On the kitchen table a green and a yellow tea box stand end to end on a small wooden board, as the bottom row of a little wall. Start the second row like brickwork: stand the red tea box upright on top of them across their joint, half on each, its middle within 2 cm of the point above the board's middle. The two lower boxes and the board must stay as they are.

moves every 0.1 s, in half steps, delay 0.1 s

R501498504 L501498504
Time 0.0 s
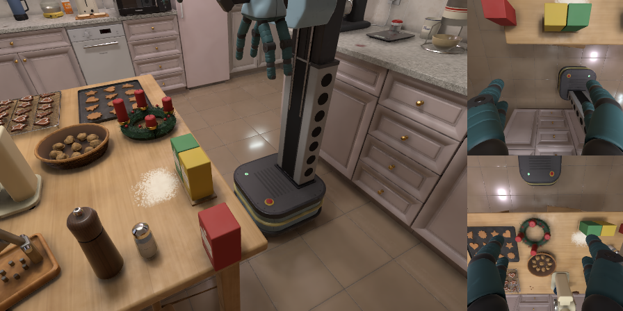C538 R455524457500600500543500410112t519434631i519566631m481566631r481434631e468481532 L515547385500600501456499590112t519566631i519434631m481434631r481566631e589508394

L500498503
L497498500499500501500
L492500497498502504500
L485500492497502506500
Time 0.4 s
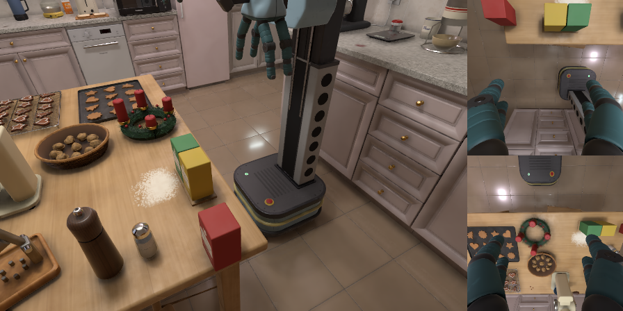C538 R455524457500600500543500410112t519434631i519566631m481566631r481434631e468481532 L514547385500600500456500590112t519566631i519434631m481434631r481566631e589508394

L478502488497504508500
L470502482495506510500e483500494
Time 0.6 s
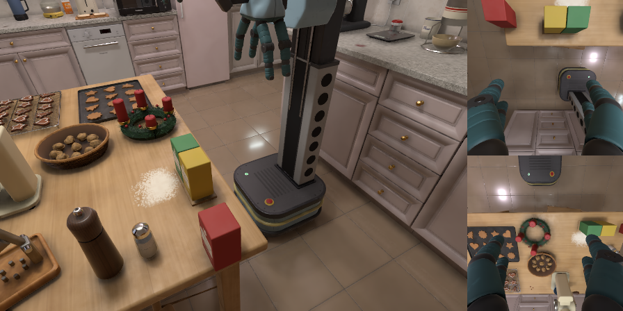C538 R455524457500600500543500410112t519434631i519566631m481566631r481434631e468481532 L513547384498600500457499590112t519566631i519434631m481434631r481566631e589508394

L461504478495508513500e481504493
L453508475495508515500e478506493
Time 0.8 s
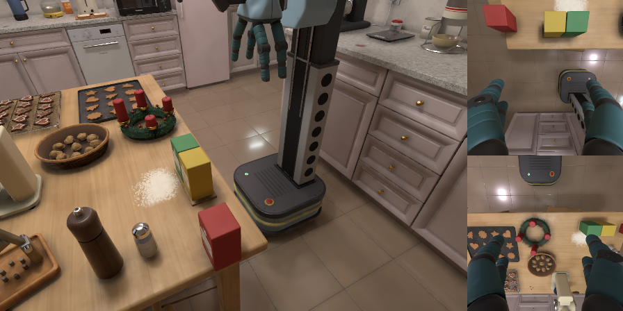C538 R455524457500600500543500410112t519434631i519566631m481566631r481434631e468481532 L511547383496600499458499591112t519566631i519434631m481434631r481566631e588507394

L445512472493510519500e478506493
L439514469493512522500e476512492
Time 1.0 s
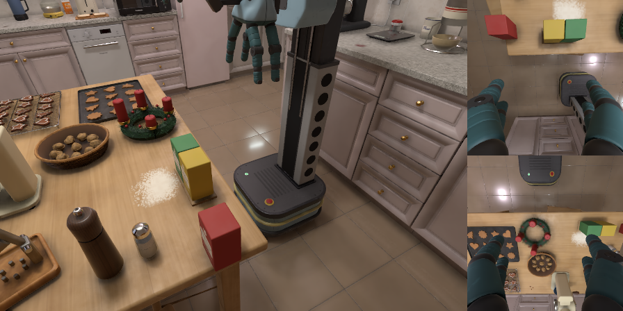C538 R455524457500600500543500410112t519434631i519566631m481566631r481434631e468481532 L508548381493600498460499592112t519566631i519434631m481434631r481566631e586508393

L435518467493512525500e474516492
L431522465494514527500e471522491
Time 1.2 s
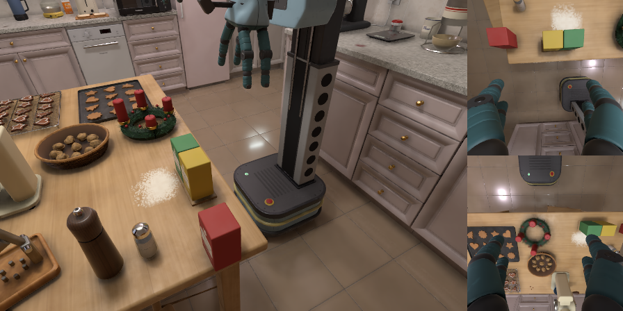C538 R455524457500600500543500410112t519434631i519566631m481566631r481434631e468481532 L503549378487599497463498593112t519566631i519434631m481434631r481566631e584508393

L430528464494512527500e471528491
Re502506496 L430534461494512529500e473538494
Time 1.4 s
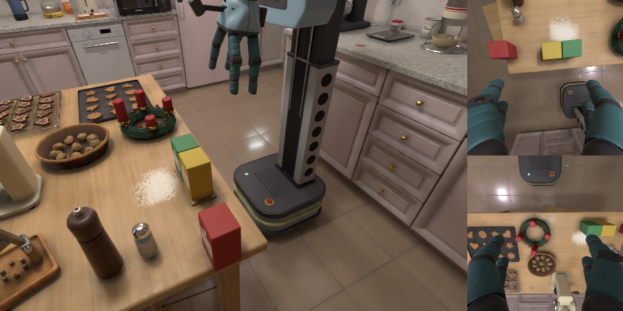C538 R455524457500600500543500410112t519434631i519566631m481566631r481434631e468481532 L496551374479598496467497594112t519566631i519434631m481434631r481566631e581511392

Re500504497 L434540457494510529500e475544496
Re499502496 L441548453494508529500e482550498
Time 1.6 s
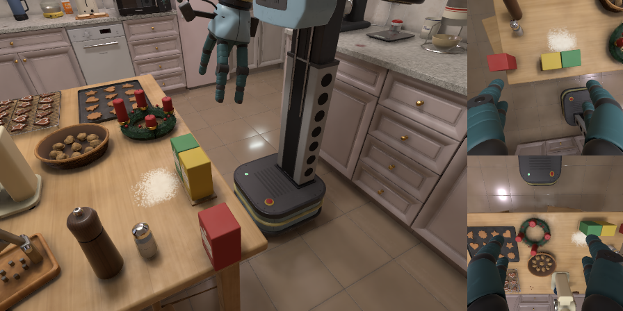C538 R455524457500600500543500410112t519434631i519566631m481566631r481434631e468482531 L491553372474596496470496595112t519566631i519434631m481434631r481566631e579512392

R503500503 L453554448494504529500e489556502
L466562442496500528500e493558504
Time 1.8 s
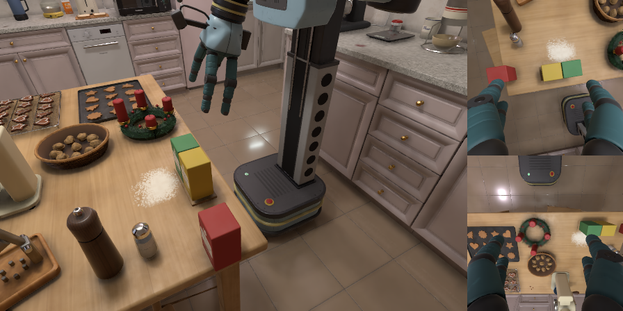C538 R455524457500600500543500410112t519434631i519566631m481566631r481434631e468482532 L486557368466594495473495596112t519566631i519434631m481434631r481566631e578516391

L482568435494496527500e501560507
L496572430495494524500e507560510
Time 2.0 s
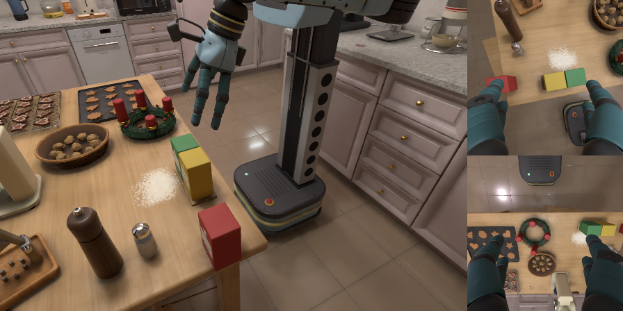C538 R455524457500600500543500410112t519434631i519566631m481566631r481434631e468482532 L482561364460591495474494596112t519566631i519434631m481434631r481566631e577520392

L515574427492490521500e514558512
L529576425492488518500e519556515
